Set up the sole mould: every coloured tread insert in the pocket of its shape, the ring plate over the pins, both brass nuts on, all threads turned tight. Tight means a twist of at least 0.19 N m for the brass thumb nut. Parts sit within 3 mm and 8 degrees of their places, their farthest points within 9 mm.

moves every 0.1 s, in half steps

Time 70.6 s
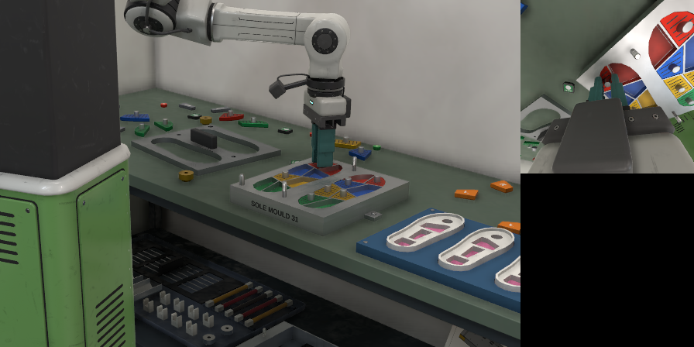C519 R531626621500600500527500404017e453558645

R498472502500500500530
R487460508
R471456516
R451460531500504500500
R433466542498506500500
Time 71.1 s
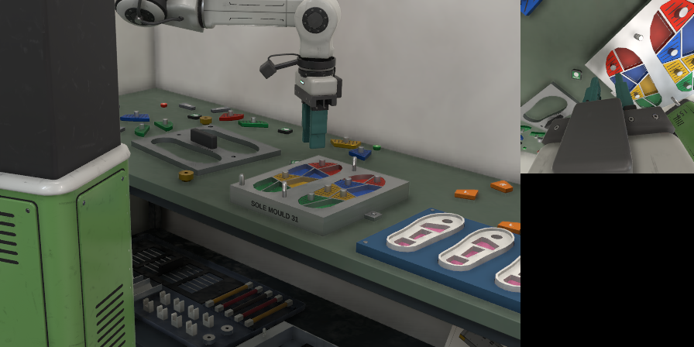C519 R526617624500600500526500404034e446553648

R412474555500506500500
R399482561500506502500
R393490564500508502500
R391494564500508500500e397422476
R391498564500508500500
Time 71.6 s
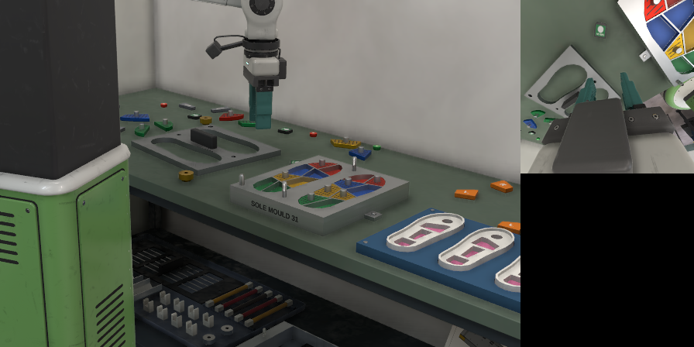C519 R499613640500600500520500402047e419535645

R391498564500508500500
R391500562500508500500
R389500560500506500500
R391500560500506500500
R389498562500508502500
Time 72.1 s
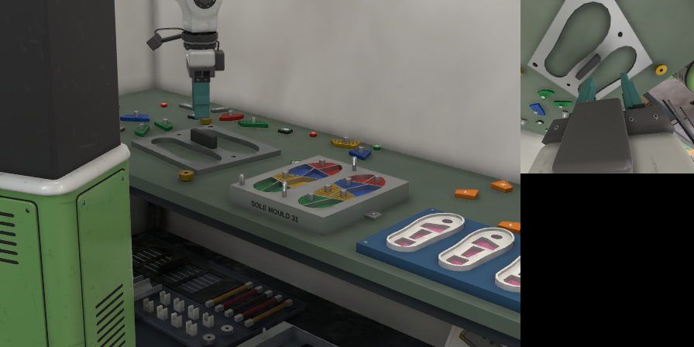C519 R470613656500600500514500401047e399518633

R389500560500508502500
R390500558500508500500
R390500558500508500500
R388498557500508500500
R388500555500508500500e482484473
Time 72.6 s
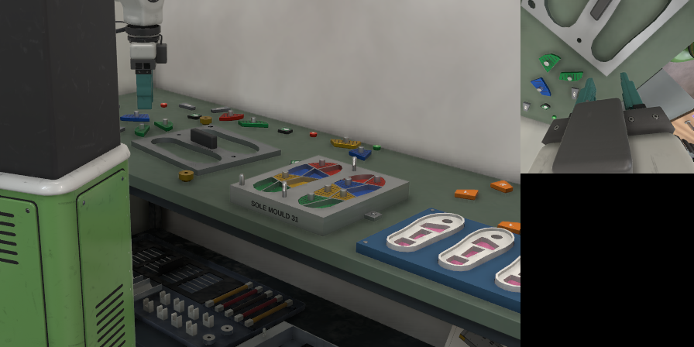C519 R441613672500600499507499400047e391510623

R388500557502508500500e487494478
R388504555502508500500e494504487
R390510554500508500500
R400520547500508500500
R415530539502506500500
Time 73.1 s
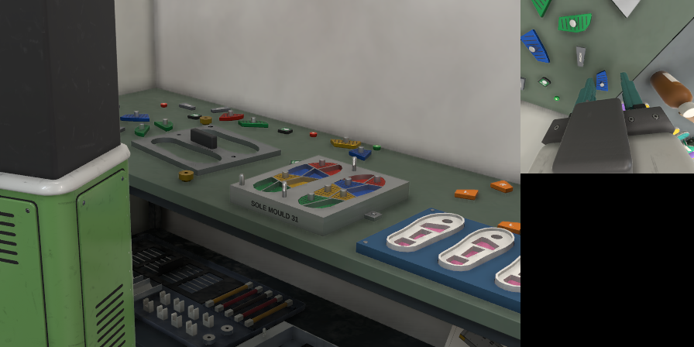C519 R412615686500600499500499400047e390513620

R439536527502504502500
R461536518
R482530509500502500500
R493520505
R500510502e505502509
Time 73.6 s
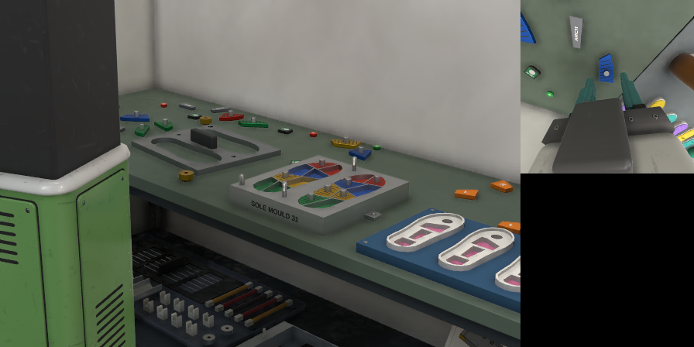C519 R402623690501600499497499400047e392521621

R500506500
hold
hold
hold
R500510500500500500475
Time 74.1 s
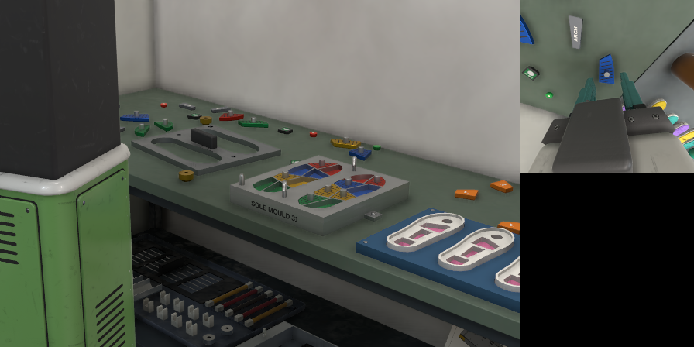C519 R402624690500600500497500400047e393520622

R502522500
R502532500
R500530500
R502524500
R500514500
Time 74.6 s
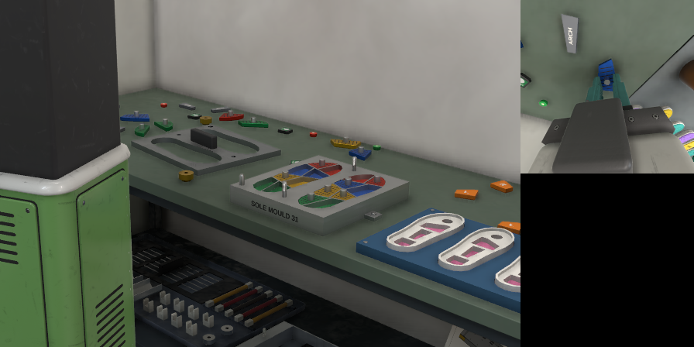C519 R402631690500600499497500400022e395526623

R500508500
R500502500
hold
R500498500500500500478
hold
R500500500
hold
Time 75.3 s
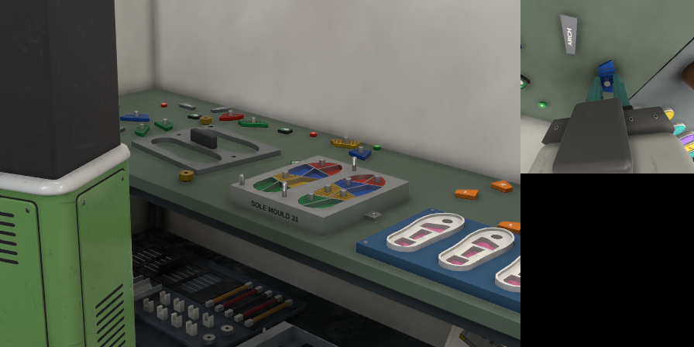C519 R402632690500600500497500400020e396526623

hold
hold
hold
hold
R500482500
R502462498
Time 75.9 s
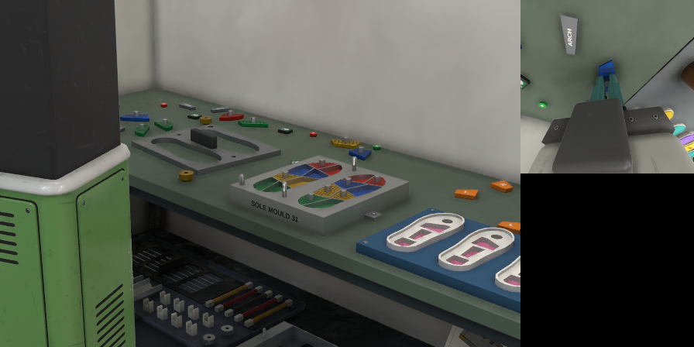C519 R402631690500600500497500400010e395526623

R513444496502498500500e479454493
R531438493500496500500
R554440488500494500500
R576450481498490500500
R595464474498488500500e498466512
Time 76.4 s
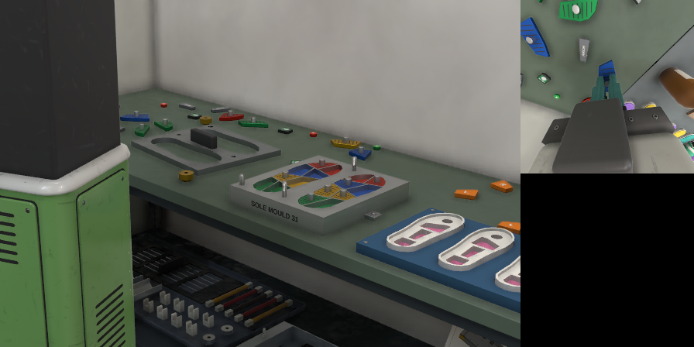C519 R413616688500600500502500400010e391514621

R608476470500486500500e506472523
R611486465500484500500e510484524
R611492463500484500500e516494529
R609496460500484500500e519502531
R608498458498484500500e523508534
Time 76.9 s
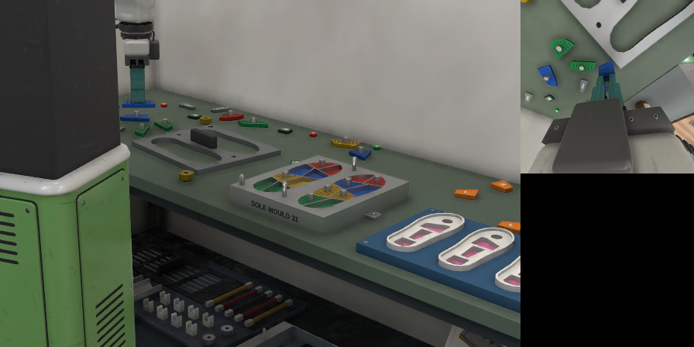C519 R442613679499600501516501401010e394510628

R604500456498484498500e527516535
R602500453500484498500e529518535
R601500449500484500500
R599498447500484500500
R596498442500484500500
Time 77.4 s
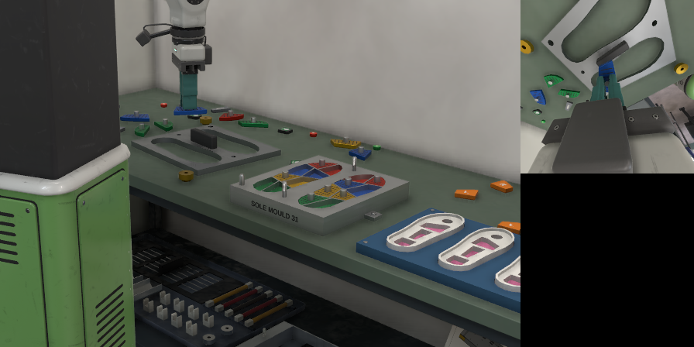C519 R466613668500600500528500404010e402515637

R594500440498484500500
R593500438498486500500
R591500437500486500500e555544535
R589498433500484500500e560546534
R588500431500484500500
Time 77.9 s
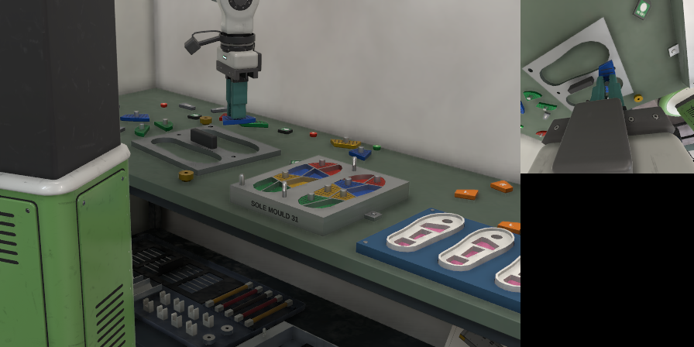C519 R493613650500600500543500410010e415527646

R584500428500484500500
R583500424500484500500
R581498422500484500500
R579498419500484498500
R578500417500484498500
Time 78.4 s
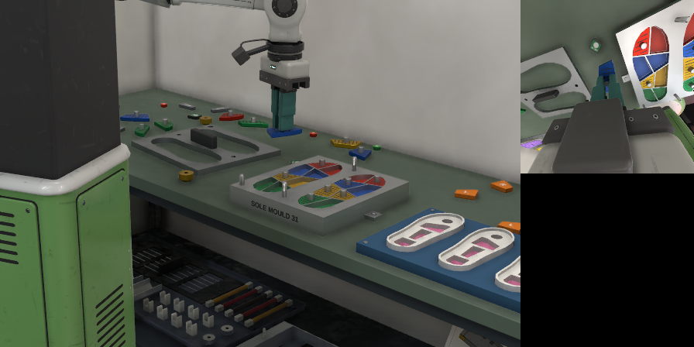C519 R515613630500600500555500417010e435544650

R576500415500486500500
R573500410500486500500
R571500408500484500500e599560475
R569504406500484500500
R567510405500486500500
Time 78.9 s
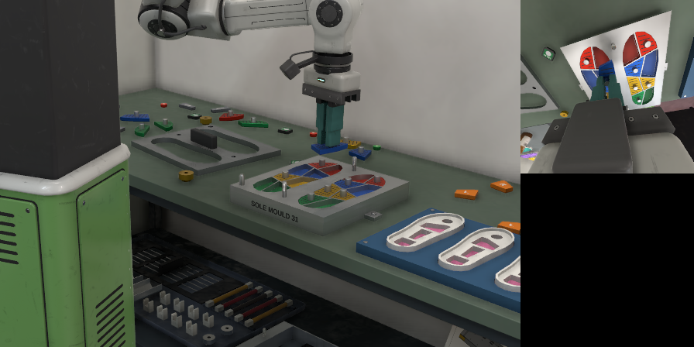C519 R535613606499600500567500425010e461561645

R558518412500486498500
R548526425500488498500
R533532444500492498500
R522532463500496500500
R511526481500498500500
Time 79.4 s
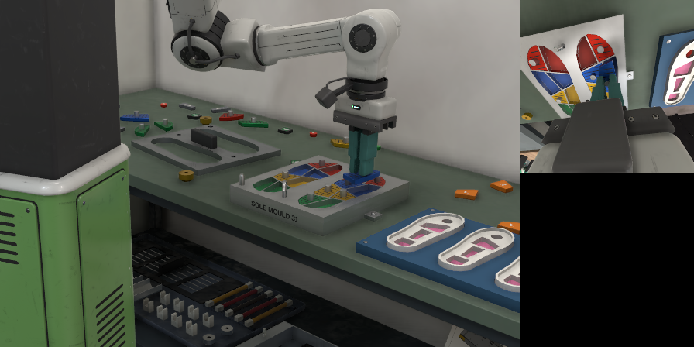C519 R546620589500600500573500432010e476571633

R505518493
R500510500
R500504500
hold
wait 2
R500500500
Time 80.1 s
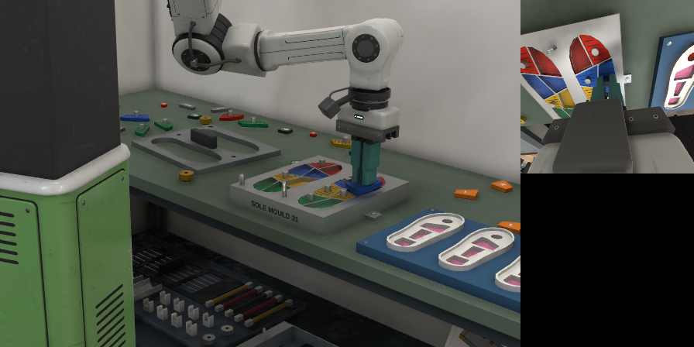C519 R547623588500600500573500432010e476572631

R500504502
R500506502
R500508500
R500510500
R500512500500498500500
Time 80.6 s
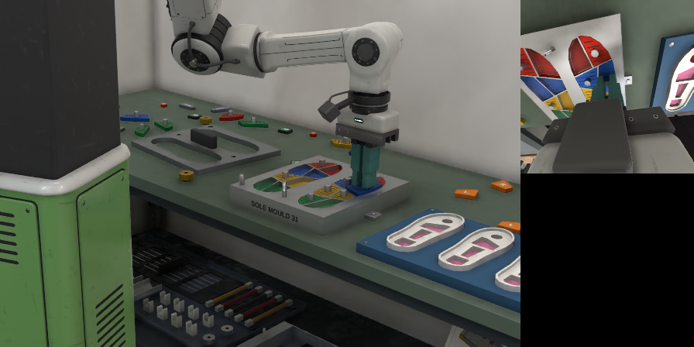C519 R547625588500600500573500432010e476572631

R500510500500498500510
R500504500500500500507
hold
hold
hold
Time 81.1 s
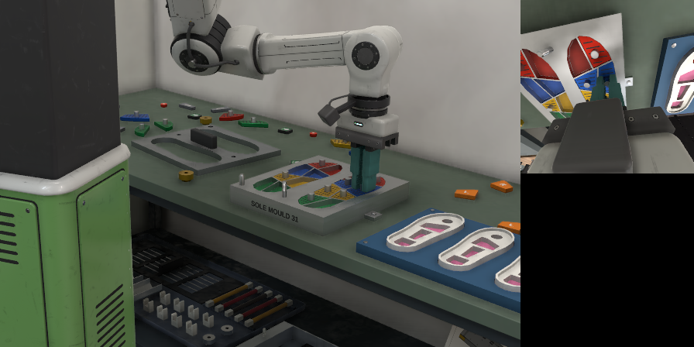C519 R547626588500600500574500432015e476572631

hold
hold
hold
R500488500
R498474502500500500531
R494462513
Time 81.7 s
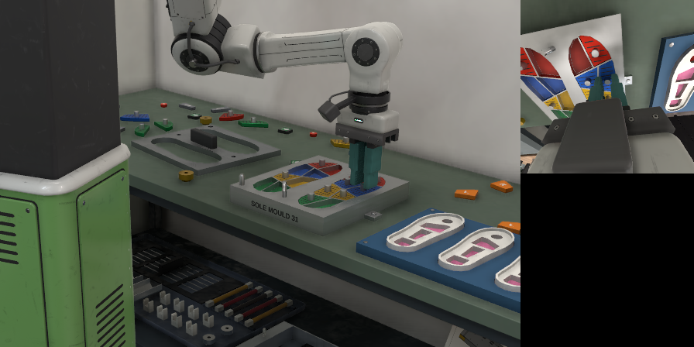C519 R547624588500600500574500432017e476572631

R487456528
R478458549
R471466568500502500500
R462476589e439456551
R456484602500504500500
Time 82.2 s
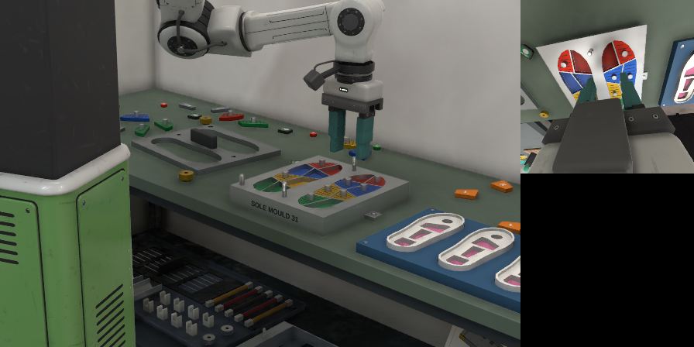C519 R540614603500600500573500432048e467565641

R453490608
R453494608
R451496608500502500500
R451498608500504500500
R453500608
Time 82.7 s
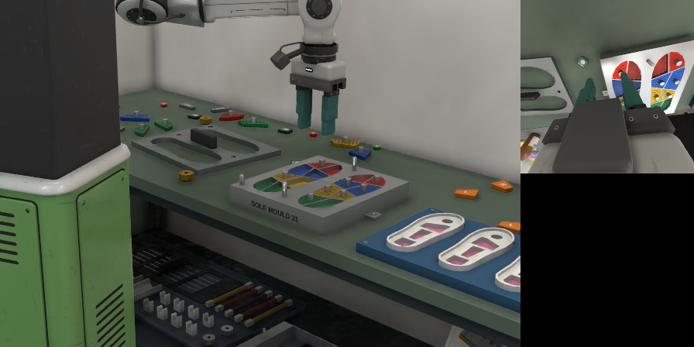C519 R527613632500600500571500430048e446552648

R455500608500502502500
R453500608500502500500
R453500608500504500500
R453500608e464462509
R455498608502502500500e472464510
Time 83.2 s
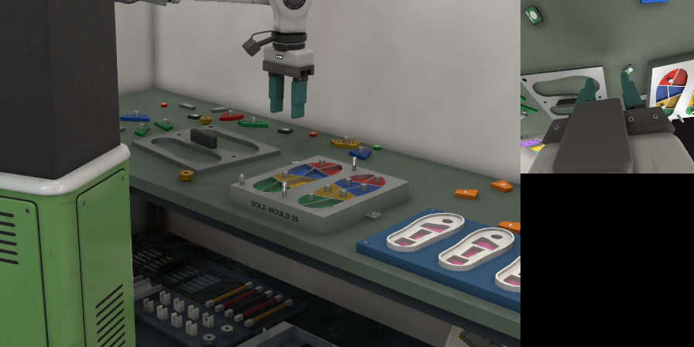C519 R516613657500600499569500428048e434542650

R453498608502502500500e478470509
R453500606500504500500e485474508
R453500608
R453498608500502500500
R453498608502502500500
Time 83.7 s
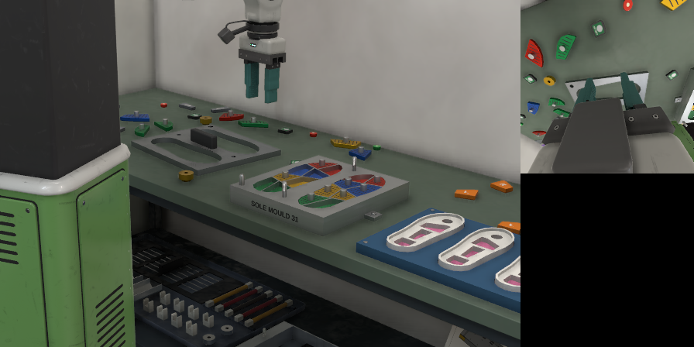C519 R502613689500600499568499426048e430536653

R453500608502504500500
R453504608
R455510606502502500500e533486523
R459520595502502500500
R465530580
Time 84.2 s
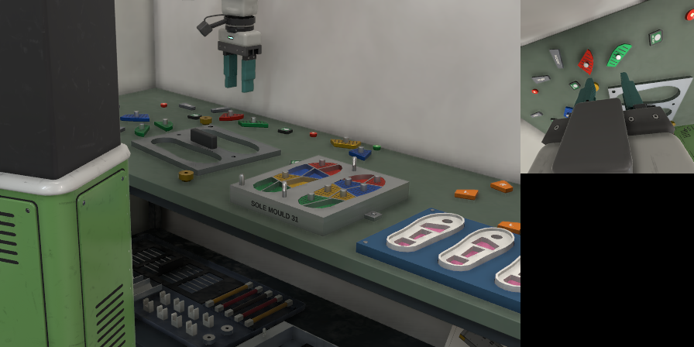C519 R490615717500600500566500425048e437532658

R475538557500502500500
R484538536
R493528519
R497520506
R502512500
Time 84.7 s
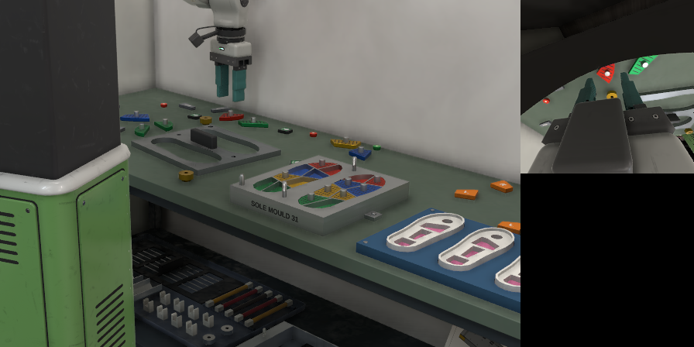C519 R486623726500600499565499424048e446535660

R500506500
hold
hold
hold
R500512500500500500474
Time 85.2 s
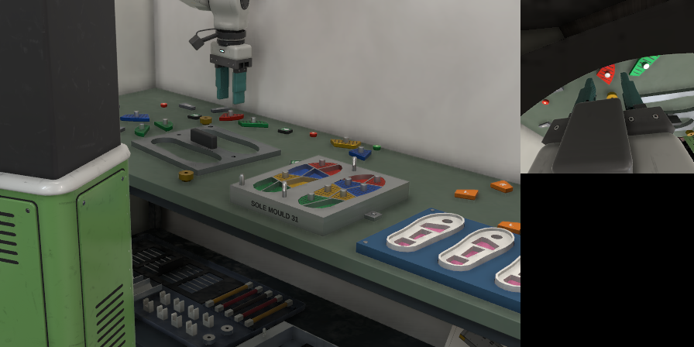C519 R486624726500600500565500424048e447536660

R498524500
R500530498
R500530498
R500524498
R500516500
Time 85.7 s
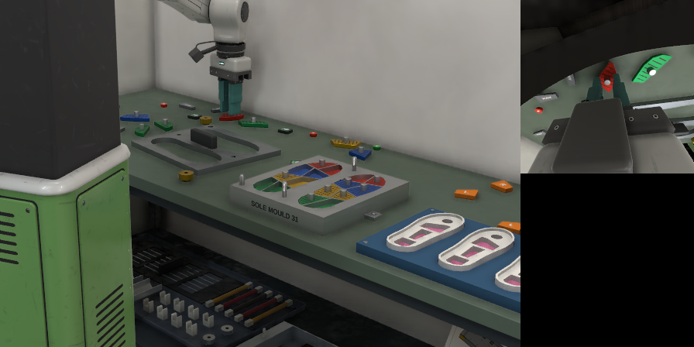C519 R485631726500600499565500424022e450539659

hold
hold
hold
R500500500502500500478
hold
R500500500500500500500
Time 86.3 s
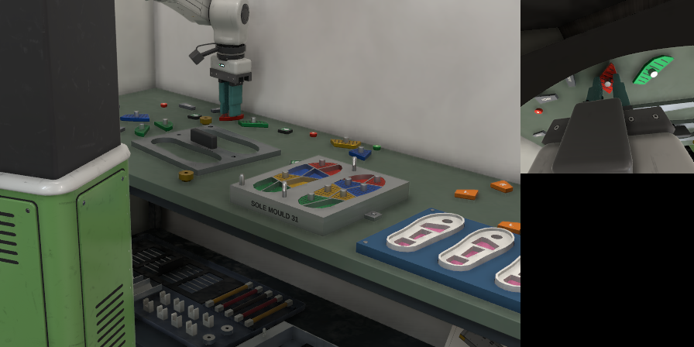C519 R486632726500600500565500424022e451539659

hold
hold
hold
hold
hold
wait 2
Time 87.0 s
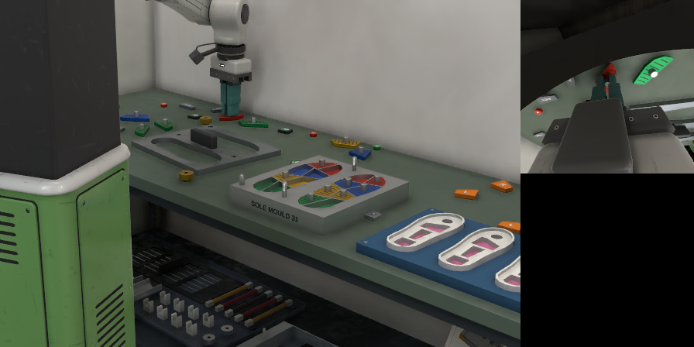C519 R486632726500600500565500424010e451539659

R500482498
R501462496
R504444488500498500500e459472502
R510438473500494500500e451470501
R522442451500490500500
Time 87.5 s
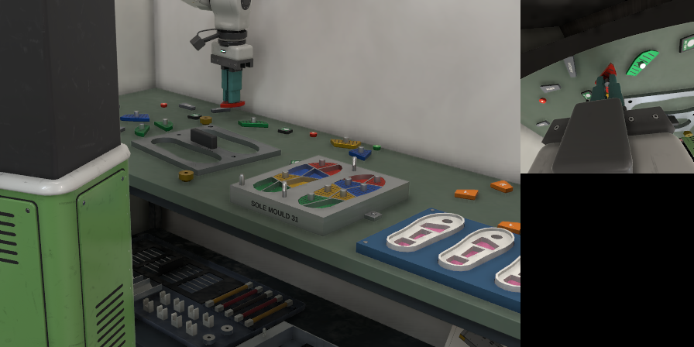C519 R487622723500600501566501425010e443535659

R529450432498488500500
R538464413498484500500
R544474402498482500500
R547486394498480500500e473510482
R547492394498480500500e480512483
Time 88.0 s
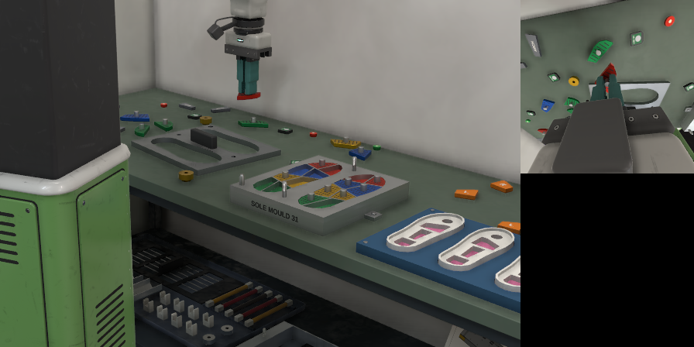C519 R497613700500600500577500436010e432535654

R545496392500480500500e488518484
R547498392500480500500e497524483
R547500394498480500500e504530484
R547500396498478500500e510530487
R547500394498478500500
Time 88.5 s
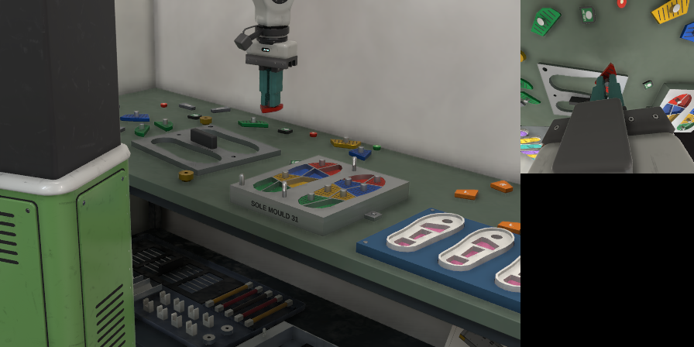C519 R509613672500600500587500451010e431541649

R547498394500480500500
R547500394500480500500
R547500394500480500500
R547500394500480500500
R547500394498480500500e549544485
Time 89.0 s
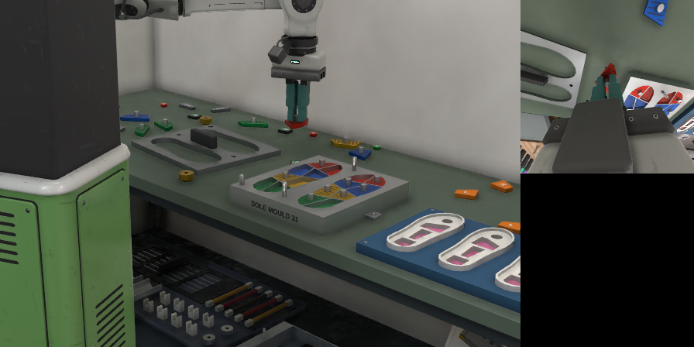C519 R522613644500600501595500468010e439552645

R547504394498480500500e553546482
R545510396500480500500e557550474
R541520405500482500500
R535526420500486500500
R525532443500490500500
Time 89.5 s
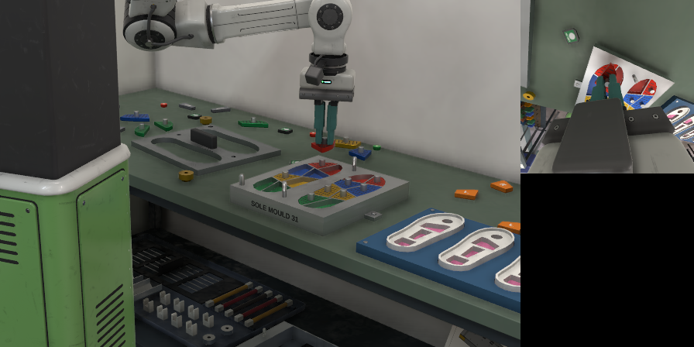C519 R533617619500600500599500484010e453565639

R516534462500494500500
R509526481
R503518492498498498500
R500510500
R500504500500500500500
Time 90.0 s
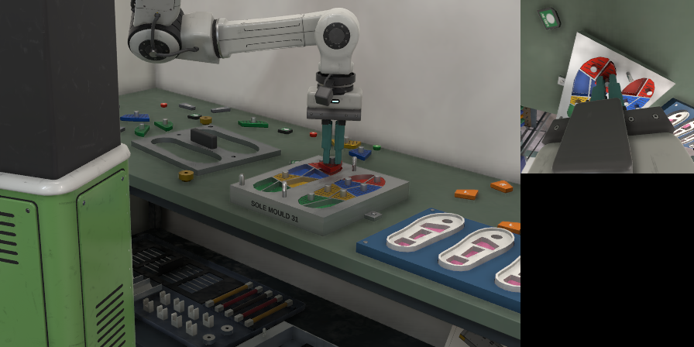C519 R535623614500600500599500488010e455568635

hold
R500500500
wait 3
R500500500
R500502502
R500506502
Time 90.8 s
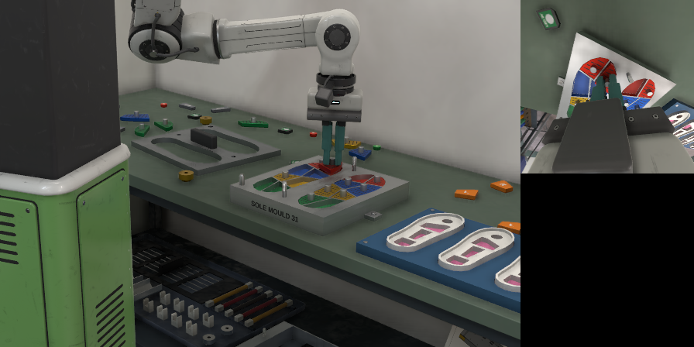C519 R535623614500600500599500488010e455568635

R500508500
R500510498
R500512500
R500508500500498500510
R500504500500498500507
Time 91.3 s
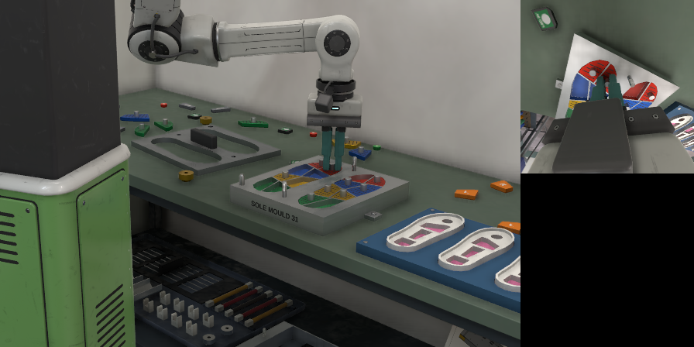C519 R535626614500600500599500488010e455569634

hold
hold
hold
hold
hold
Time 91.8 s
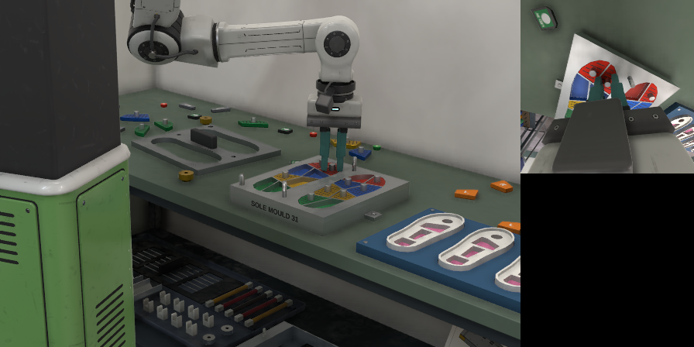C519 R535626614500600500599500489017e455569634

hold
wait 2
R500462500500500500531
R500428500
R498414500e516480529
R498424500e521466546
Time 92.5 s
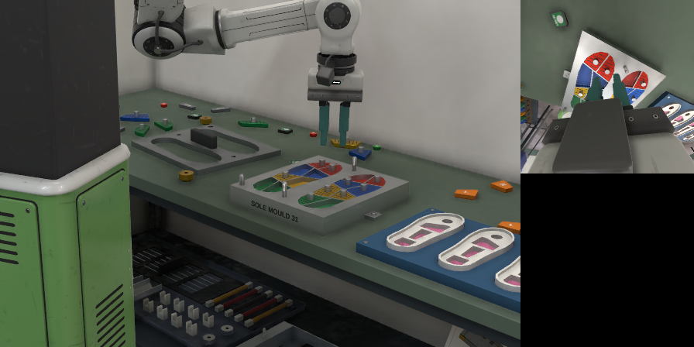C519 R535612614500600500599500488027e456567637

R500452500e517472535
R500482500
hold
hold
hold
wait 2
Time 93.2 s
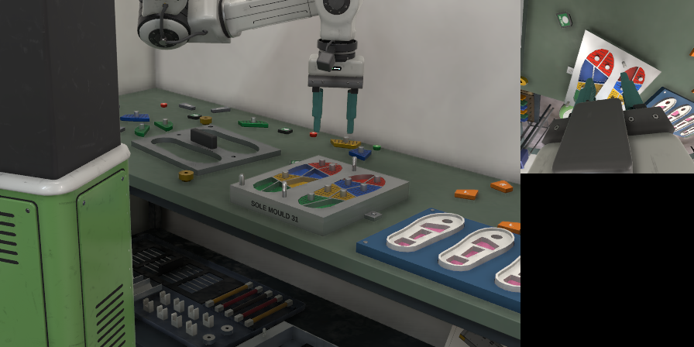C519 R535608614500600500599500489048e458563642

B499500504
B497501516
B495501532
B492501547
B490502558
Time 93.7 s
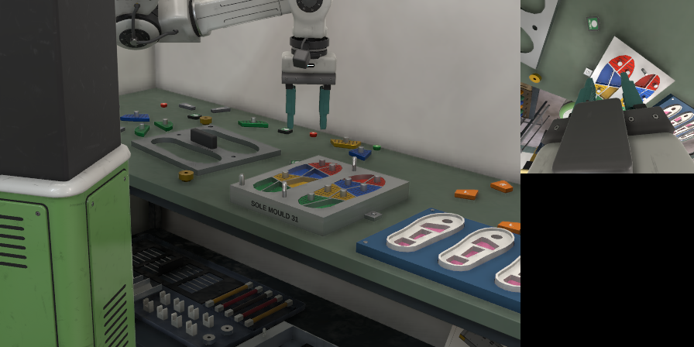C519 R520609621500600500600500500048e444563640

B489502564
B489502564
B490501560
B491501552
B494501539
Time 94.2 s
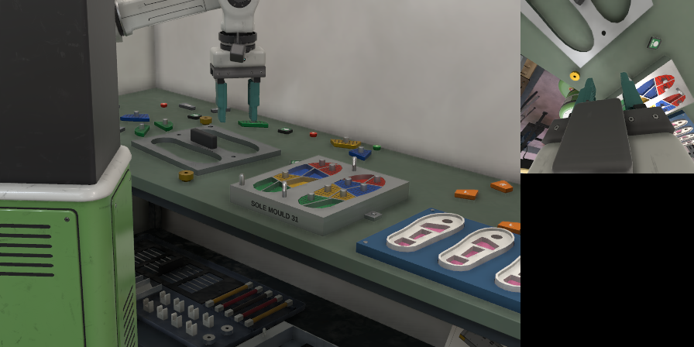C519 R490608631500600500598500522048e410563632

B497501522
hold
hold
hold
hold
R494500511e492482515
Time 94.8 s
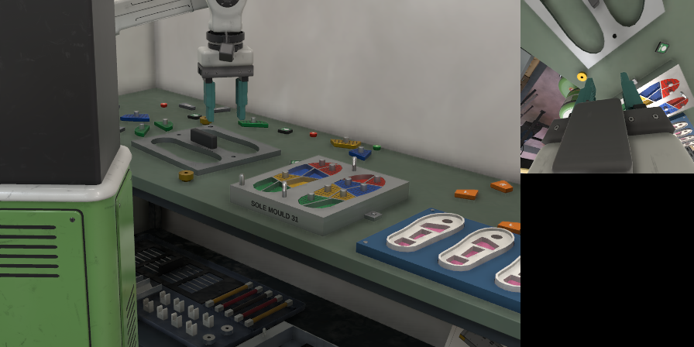C519 R486609631500600500597500525048e404563630

R488502526e483466530
R476504547e474464524
R468506564e468472511
R461506583e465472507
R455506594500502500500e467470507
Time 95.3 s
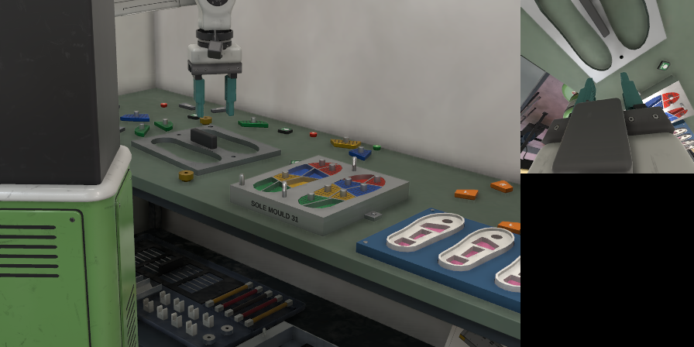C519 R480610645500600500597500524048e397555635

R452506602e469468507
R450506601e474470508
R450506601e480474509
R452506600e488480510
R452506600e497488508
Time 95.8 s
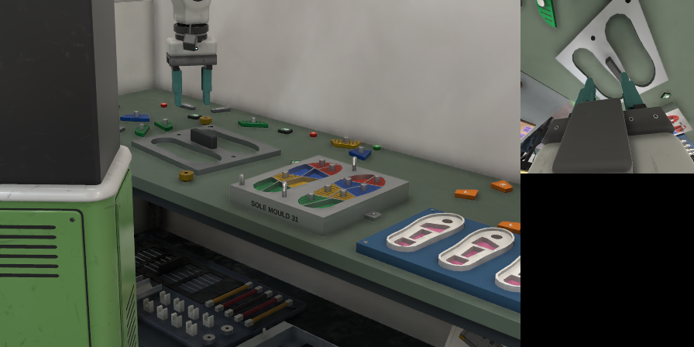C519 R466612672500600499597500524048e392548637

R452506600
R452508600502502500500
R452512598
R458522589
R464530575
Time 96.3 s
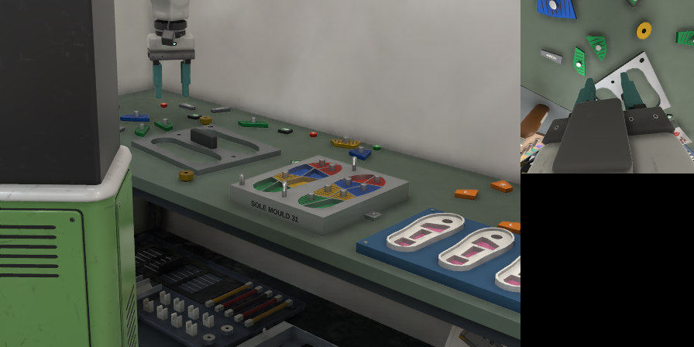C519 R454615698500600499597500523048e394544642

R474536553e520496517
R483536534
R493530517
R499520508
R500510500
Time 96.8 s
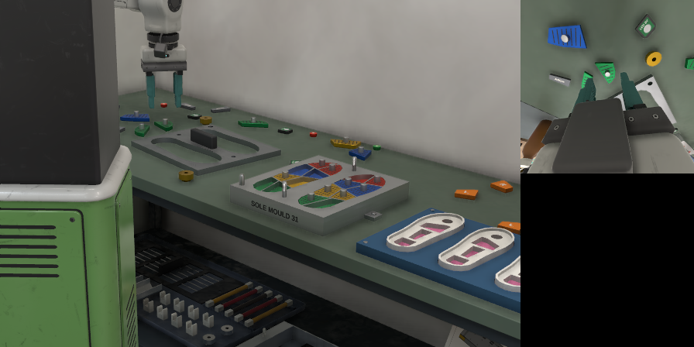C519 R450623706500600500597500523048e398545644

R500504500
hold
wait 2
R500500498
hold
R498500498
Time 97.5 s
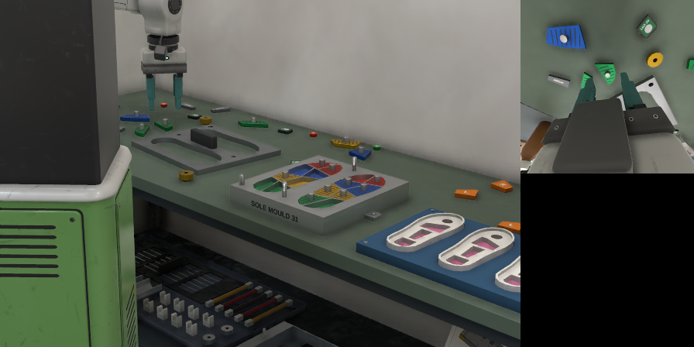C519 R450624706500600500597500523048e399545644

hold
hold
R500500500
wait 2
R502512498500500500474
R502524498
R502530498
